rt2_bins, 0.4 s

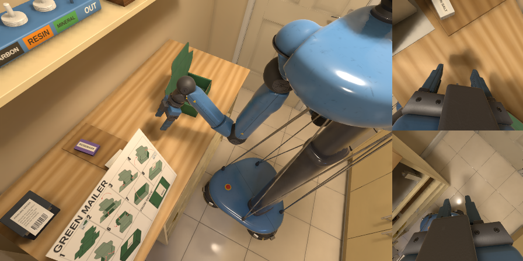R 431 -285 -9, 42 0 -91, 2 -100 1, 36. L 310 541 106, 7 47 -88, 100 -7 4, 68. Base. Camera -259 714 889, 48 -31 -82, -43 -90 9

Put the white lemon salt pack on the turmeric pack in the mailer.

0 128 128 128 128 128 128 156 102 211 119 121 134 189 72 128 128 128
